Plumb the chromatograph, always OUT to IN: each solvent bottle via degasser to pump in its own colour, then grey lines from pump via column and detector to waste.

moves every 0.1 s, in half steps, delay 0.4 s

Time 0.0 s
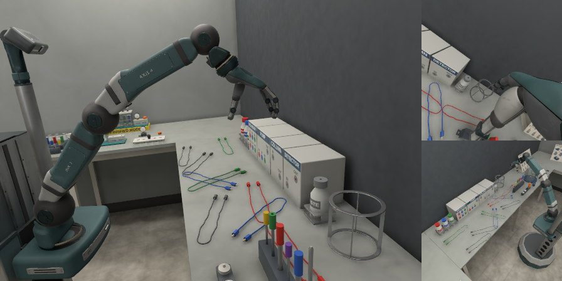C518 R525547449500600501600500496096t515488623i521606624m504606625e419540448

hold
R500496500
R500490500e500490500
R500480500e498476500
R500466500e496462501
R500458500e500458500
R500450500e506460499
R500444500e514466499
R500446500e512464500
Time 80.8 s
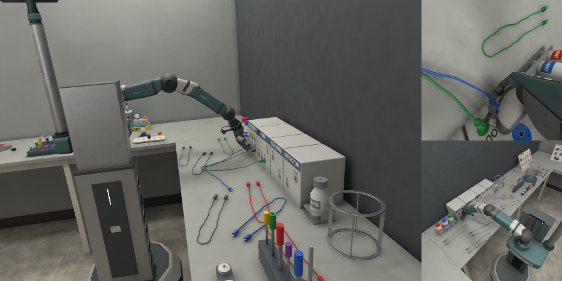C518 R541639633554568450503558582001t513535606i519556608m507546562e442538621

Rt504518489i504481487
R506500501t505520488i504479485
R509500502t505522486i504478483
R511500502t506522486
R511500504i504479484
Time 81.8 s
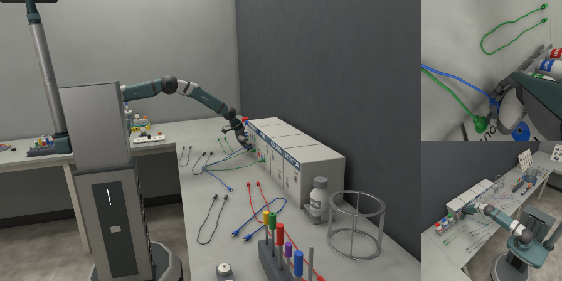C518 R542639633554568450503558582000t511535605i519555607m507546562e442540621

R510498498
hold
R510500500
R509500502
hold
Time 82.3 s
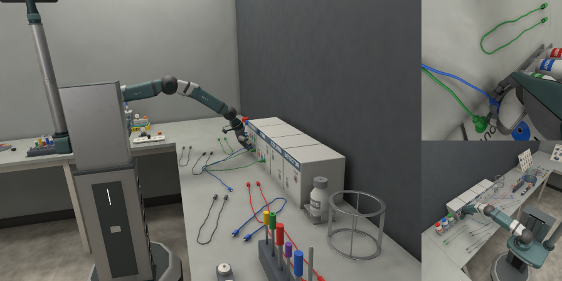C518 R543639633554568450503558582000t511535605i519555607m507546562e442540621

R509498504
R509498502
hold
hold
R504500501t503512494i502488493
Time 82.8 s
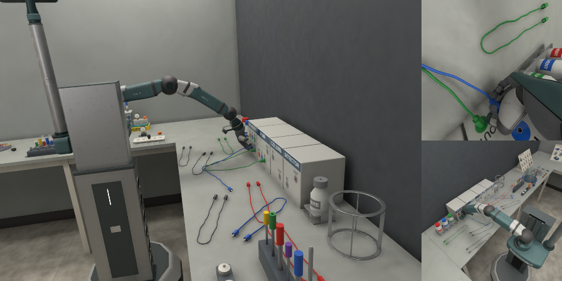C518 R543639633554568450503558582000t511536605i519555607m507546562e442540621

R500500500t500499500i500499500
Rt500498500i500501500
R500500500t500496501i500503500
R492500500498496502500t501494500i499507499m500499503
R484500499496492503500t505494501i499508499m500498507
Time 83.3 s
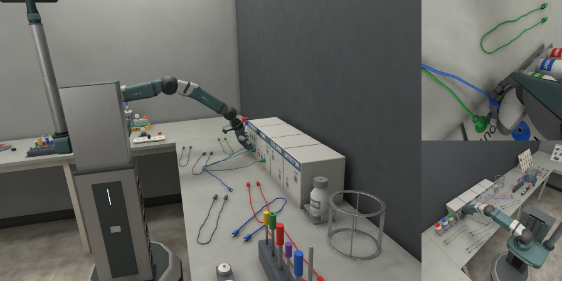C518 R542639633554568450503558582000t511535606i519556608m507546562e442539621

R482498499493486505500t505498500i499505500m500498507
R486498501489482508500t504501500i499501501m500499507
R493498503491482508500t502502500m500500505
R494500503493488505500
R496498501496494503500t501501500m500500502
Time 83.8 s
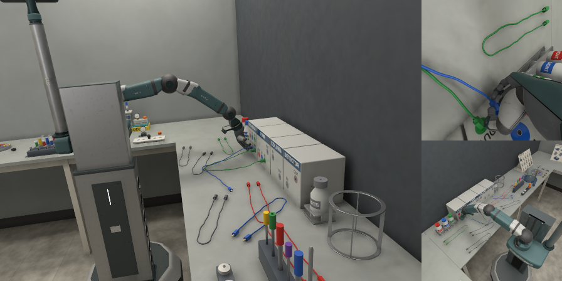C518 R540639633556567451499559580011t514528606i518564607m507544567e442537622

hold
hold
Rt501504500i501495500
hold
Rt500504500i501494500
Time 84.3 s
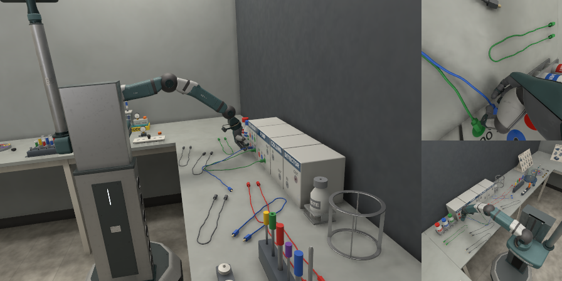C518 R539638634558567453488564576009t517530606i518564608m507543574e441537622

Ri501495500
Rt500502500i501495500
Rt500502500i500495500
Rt500503500i500495500
Rt500503500i500495499
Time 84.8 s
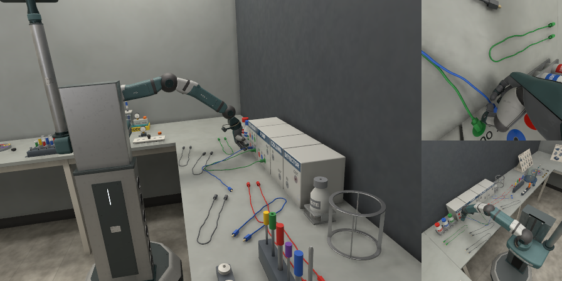C518 R539638633558567453488564576001t518534607i519558608m507543574e442537622

Rt500499499i500499499
Rt500506496i501493495m500500499
Rt501512493i503488492m500500497
Rt502516491i504485490
Rm500500497
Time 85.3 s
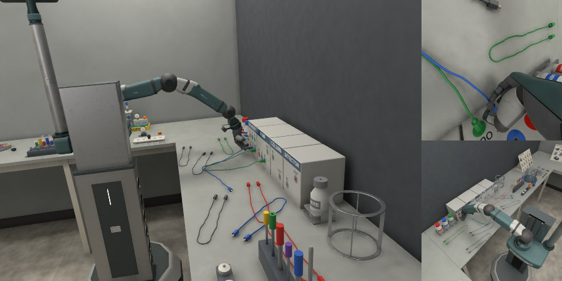C518 R539638634558567453488564576000t518536607i519553609m507543574e441537622

Rt501511494i503489493m500500497
Rt500507497i502492496m500500497
Rt500504498i501495497m500500497
Rt500503499i501496498
Rm500501500
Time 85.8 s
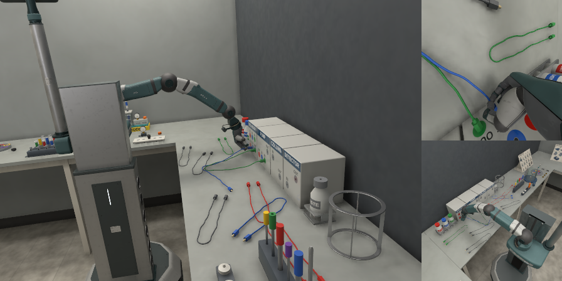C518 R539638633558567453488564576000t519538605i519551607m507543570e441537622

R503500504m499500502
R505500507500498500500
R509498506m500500502
R513498504t499504499
R518498501
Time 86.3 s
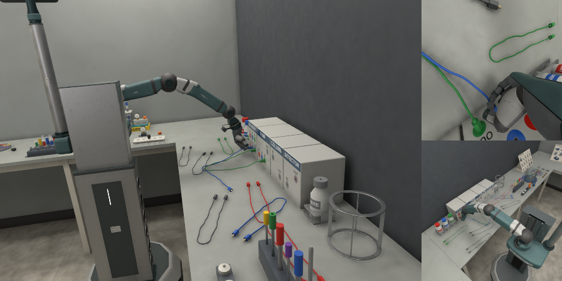C518 R538638634558567453488564576000t519537606i520551608m507544568e441537622

R522498500
R525498501t499505498i501495497
R523498502
R519496503t499506498i501494496m500500499
hold
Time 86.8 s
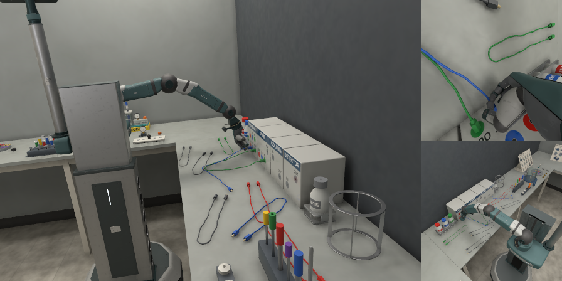C518 R540638634558567453487564576000t519537606i520551608m507544570e442539622

R517496503t498507498i500493496
hold
Rt498508497i498492496m500500499
R506498501
R496500499t498509496i498491494m500500499
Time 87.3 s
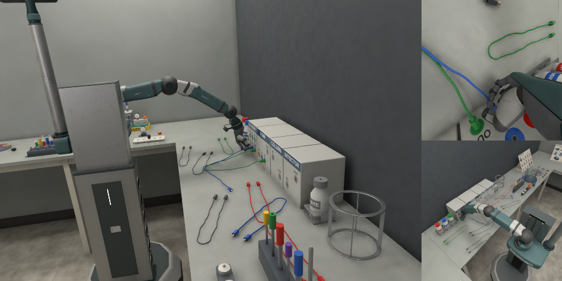C518 R541639634558567453487564576000t521538605i523551607m507544569e442541622

R498498498i502489493m500500499
R498498500t499510495
Ri502488492m500500499
Rt499511494m500501498
Rt499509495i502490493
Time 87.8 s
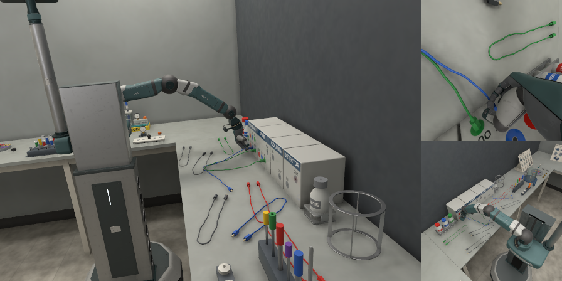C518 R540639634558567454487564576000t520538606i519552608m507544568e442539622

R500498500t499506497i501494495m499500500
Rt498498500i499504498m500498504
Rt498491501i499512499m500501505
Rt498489503i498514500m500500506
Rt499491502m500500505
Rt499497499i499504500
hold
R498500500
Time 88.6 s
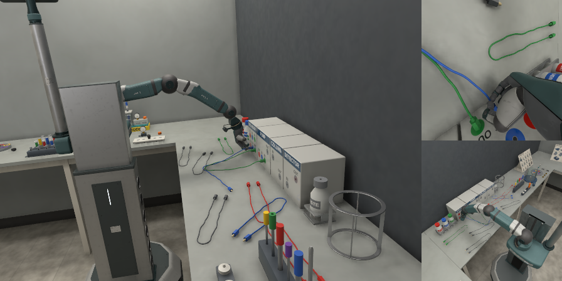C518 R540638634558567453487564576003t518533606i518559607m507544570e442539622

R489492504
R478482510500498500500
R468472512
R459470510500498500500
R449466501500498500500
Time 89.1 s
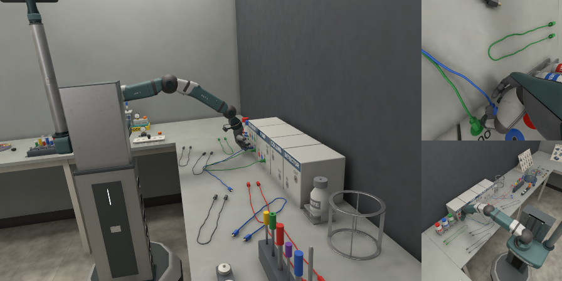C518 R539638634558567454487564576011t517528606i517566607m507543574e442537622

R442464495
R448466492
R460474493
R477488496
hold
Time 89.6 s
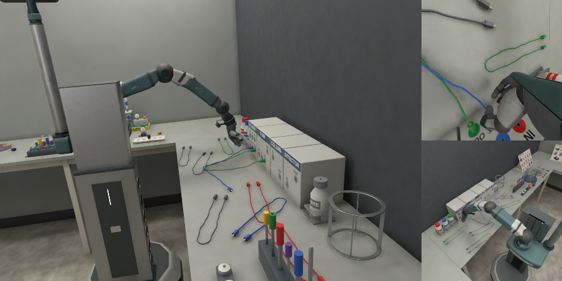C518 R528630636559567455486564576011t517528606i517566607m507543574e436521623

hold
hold
R500490500
R500484500
R500486500
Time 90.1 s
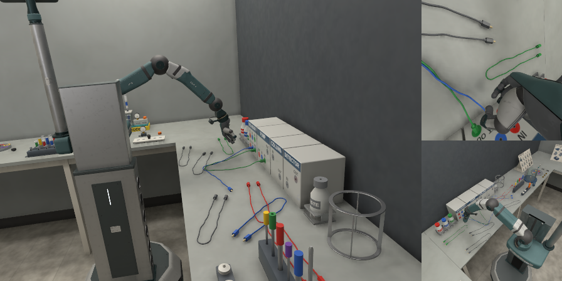C518 R522627635559567455486564576011t517528606i517566607m507543574e433515622

hold
hold
hold
B496500500
B486500501
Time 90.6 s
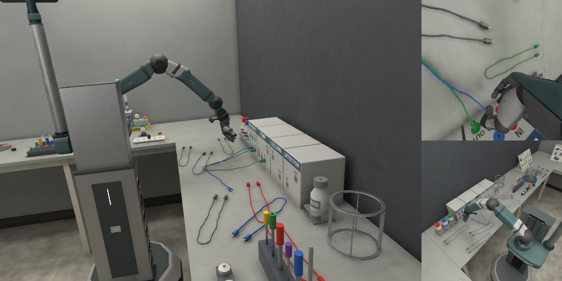C518 R522624635559567455486564576011t517528606i517566607m507543574e432513622

B471500502
B456500503
B445500503
B440500504
B440500504
B444500504
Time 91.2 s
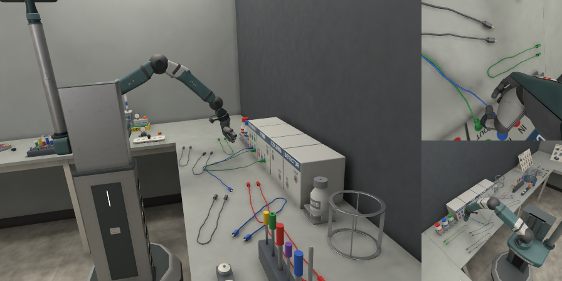C518 R523624628559567455485564575011t517528606i517566607m507543574e434513612

B452500504
B465500503
B481500502
hold
hold
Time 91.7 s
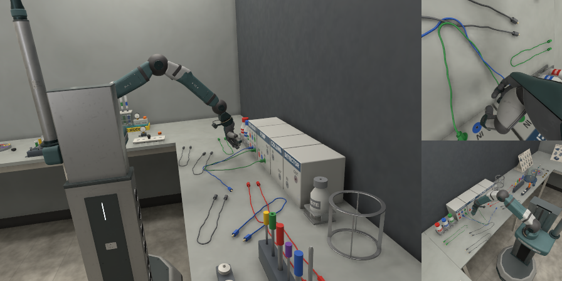C518 R527624600560567456485564576011t517528606i517566607m507543574e438513584

hold
hold
hold
hold
hold
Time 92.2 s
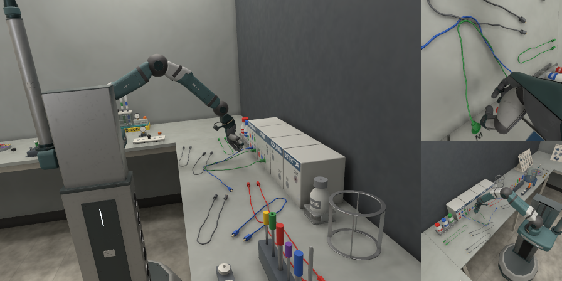C518 R528624594560567456484564575011t517528606i517566607m507543574e438513580

R495502487504508497500t500498500i500502500
R490504471507516495500
R484504458511524492500
R480506449512528490500
R479506445514532489500
